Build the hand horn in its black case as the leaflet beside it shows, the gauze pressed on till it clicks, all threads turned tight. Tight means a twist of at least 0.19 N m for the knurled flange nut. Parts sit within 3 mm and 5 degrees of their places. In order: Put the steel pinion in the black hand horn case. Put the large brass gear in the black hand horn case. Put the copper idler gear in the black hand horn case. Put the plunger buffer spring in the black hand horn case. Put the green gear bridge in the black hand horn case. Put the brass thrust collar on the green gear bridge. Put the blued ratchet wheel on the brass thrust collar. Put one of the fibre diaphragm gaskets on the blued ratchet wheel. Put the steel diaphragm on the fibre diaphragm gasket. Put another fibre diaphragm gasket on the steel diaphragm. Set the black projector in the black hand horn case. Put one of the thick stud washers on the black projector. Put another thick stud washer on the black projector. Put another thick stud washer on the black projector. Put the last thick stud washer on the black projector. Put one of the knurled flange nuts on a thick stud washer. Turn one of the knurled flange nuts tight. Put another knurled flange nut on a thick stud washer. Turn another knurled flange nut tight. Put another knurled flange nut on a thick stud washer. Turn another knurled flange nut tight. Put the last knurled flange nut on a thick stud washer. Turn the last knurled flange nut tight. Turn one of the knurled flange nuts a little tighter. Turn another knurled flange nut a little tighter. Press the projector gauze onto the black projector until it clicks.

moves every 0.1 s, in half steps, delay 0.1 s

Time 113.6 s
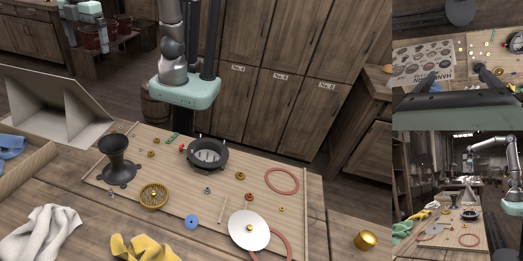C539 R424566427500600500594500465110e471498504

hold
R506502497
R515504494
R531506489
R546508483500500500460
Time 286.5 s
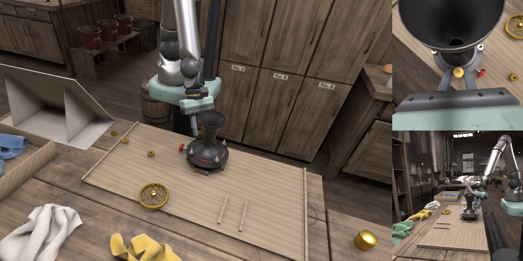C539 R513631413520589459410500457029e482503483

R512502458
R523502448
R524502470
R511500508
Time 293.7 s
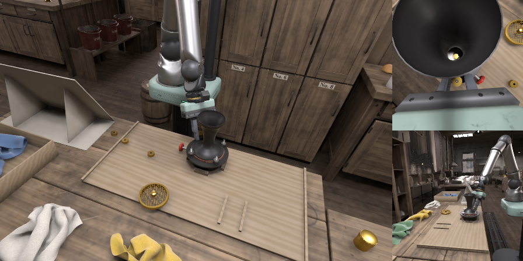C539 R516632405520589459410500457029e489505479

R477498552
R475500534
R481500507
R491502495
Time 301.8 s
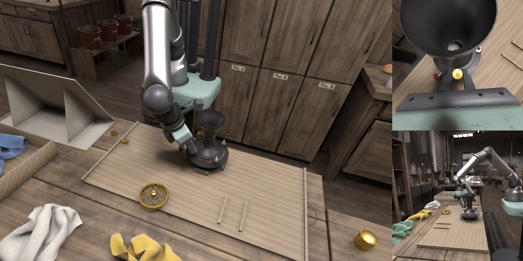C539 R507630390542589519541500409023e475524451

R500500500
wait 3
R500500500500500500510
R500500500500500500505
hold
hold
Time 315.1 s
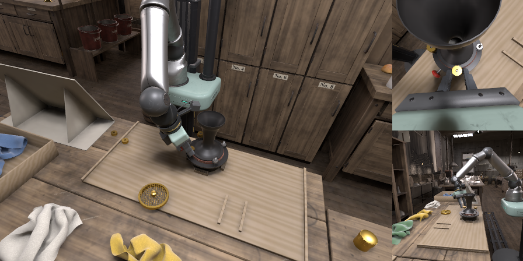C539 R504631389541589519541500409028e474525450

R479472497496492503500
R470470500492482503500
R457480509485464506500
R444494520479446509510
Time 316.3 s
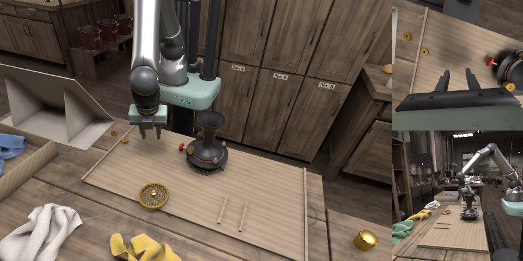C539 R470630402497598517599501513038e469515462

R434512530511420517500
R432512530515420516500
R434514532519422517500
R436514530521426517500
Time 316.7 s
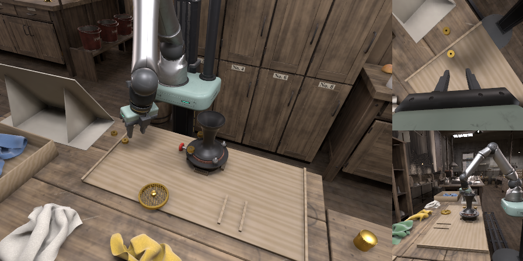C539 R453633410471594516566507574038e468514464

R447520524520438513500
R459526520518452511500
R475526512511472508500
R491522505505488503500
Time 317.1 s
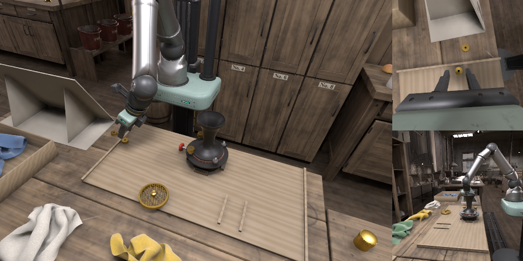C539 R444638414458589515534500594038e467515462

R496512503
R498504500
hold
hold
hold
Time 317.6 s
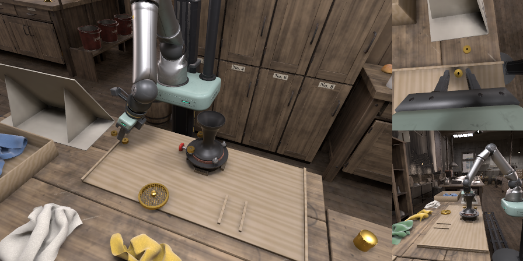C539 R443640414457589515533500594038e467516461

R500508500
R500516500
R500524500e492514485
R500530500
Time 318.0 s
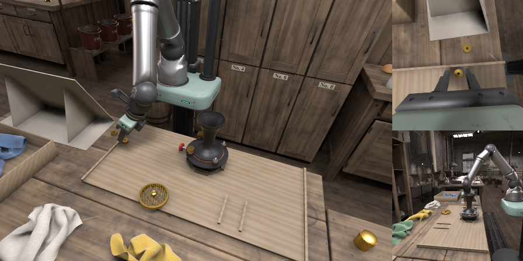C539 R443643414457589515533500594038e466518459

R498526500
R500518500
hold
hold
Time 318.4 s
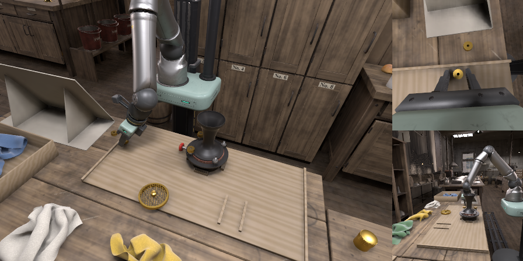C539 R443647414457589515533500594038e466520457

R500500500500500500461
hold
hold
hold
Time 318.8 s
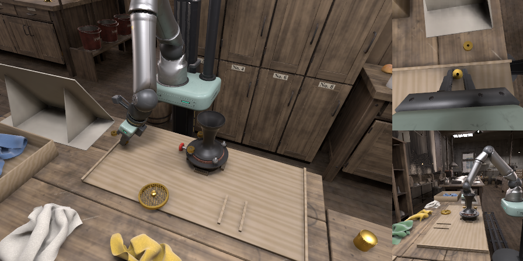C539 R443647414457589515533500594023e466520457

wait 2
R503490495
R510478488500502500500
R526468468500510498500
R541462447498516498500
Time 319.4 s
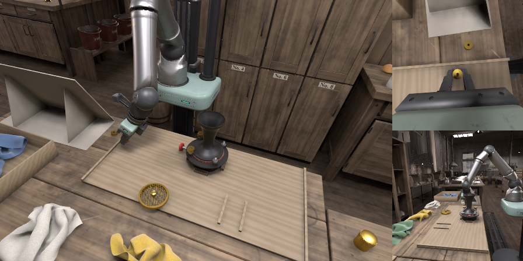C539 R446643411458590516536500593023e466519457

R558466427498522498500
R570470413499526496500
R573474406499526496500
R573474408498528498500
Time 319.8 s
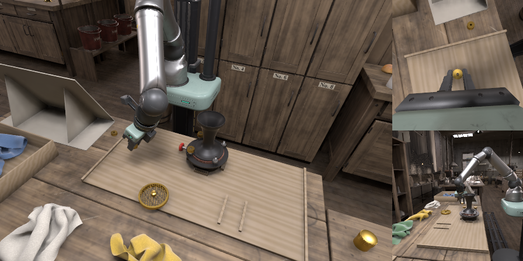C539 R460636392464591522553500585023e471526449

R576472412498528498500
R579472419500528498500
R588474442500528500500
R598474467500528500500
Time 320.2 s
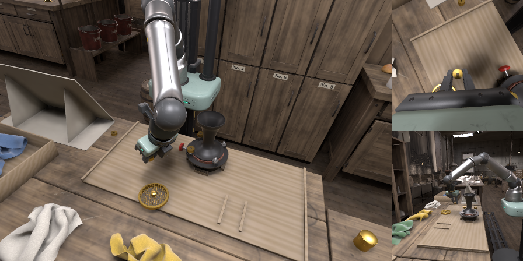C539 R475630377470591529568500573023e476536441

R610472490500528500500
R616472505502528500500
R617472511502528502500
R615472513502528502500
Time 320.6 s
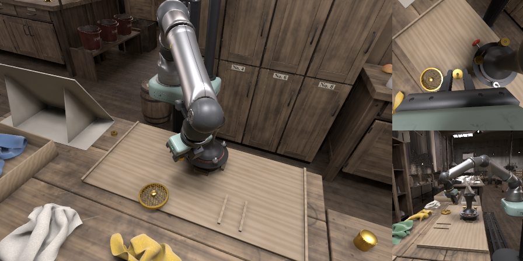C539 R500624375476591535583500556023e487542437

R609478514504526501500
R595488516504524501500
R563510519502518502500
R534528521500510500500
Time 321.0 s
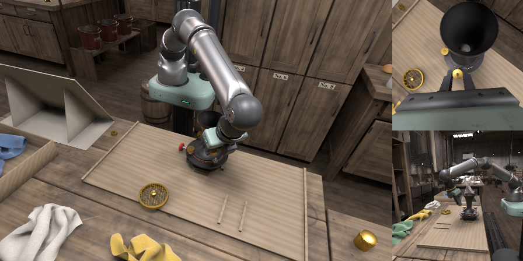C539 R524621379482589542592500539023e500548435

R513532518
R500524512
R495512507
hold
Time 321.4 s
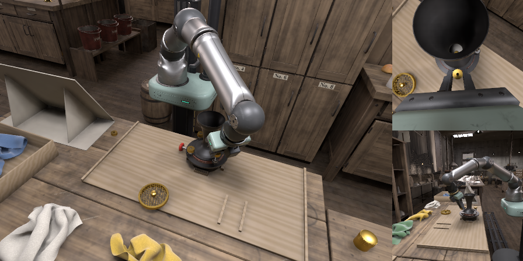C539 R525626382483589542593500537023e500547436

R500500500
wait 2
R500502500
R500506500
R500508500
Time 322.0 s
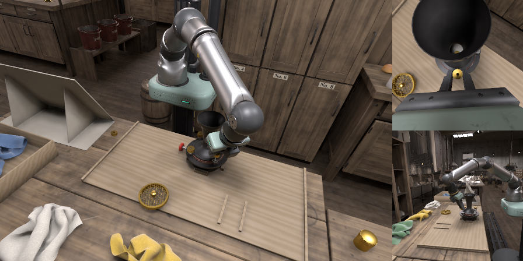C539 R525627382483589542593500537023e500547436

R500510500
R500510500
R500514500
R500512498
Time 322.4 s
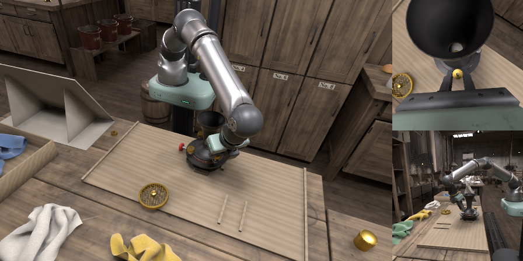C539 R525629382483589542593500537023e500548436

R500508498
R498506498
hold
hold
R500500500500500500500
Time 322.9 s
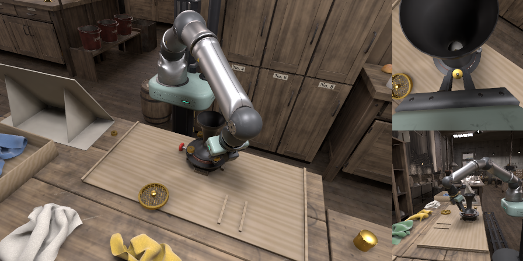C539 R525630382484589542593500537023e500549435

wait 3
R500500500500500500510
R500500500500500500506
hold
hold
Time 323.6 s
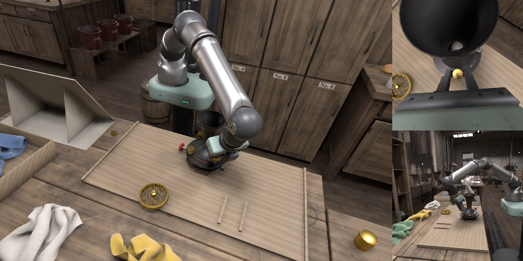C539 R525630382484589542593500537029e500549435

R503502493
R511506482500502502500
R510508488
R494506525500500500500
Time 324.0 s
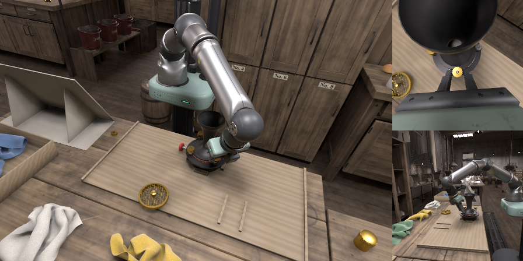C539 R527631380483589542593500536029e501552434

R479500548
R478498532
R489500492
R508502456
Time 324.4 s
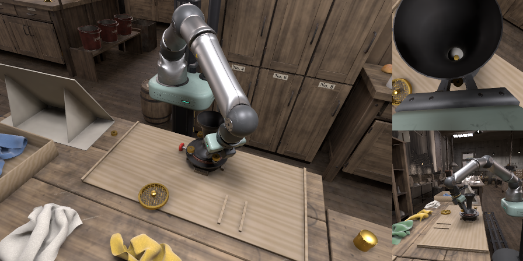C539 R523631386483589542593500537029e498544437

R520500446
R518500469
R509500507
R492500544
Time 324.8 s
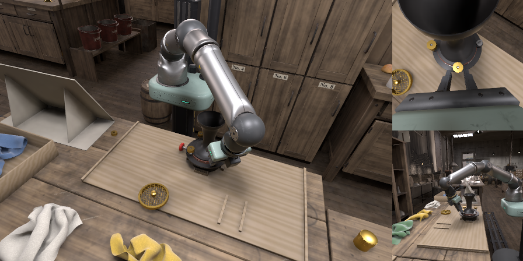C539 R527631378483589542593500537029e502554433

R479500552
R478498530
R491500491
R510502456
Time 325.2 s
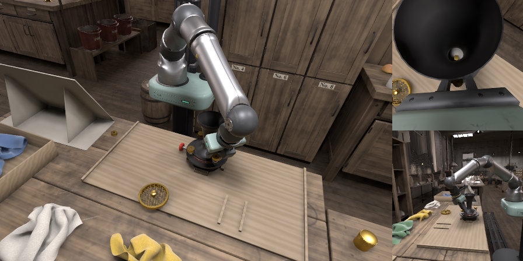C539 R523631385483589542593500537029e498545437

R520502446
R520500469
R509500507
R492500544
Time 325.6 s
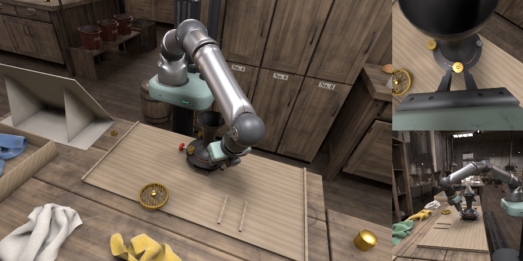C539 R527631378483589542593500537029e502554433

R479500552
R478498530
R489500492
R508500456
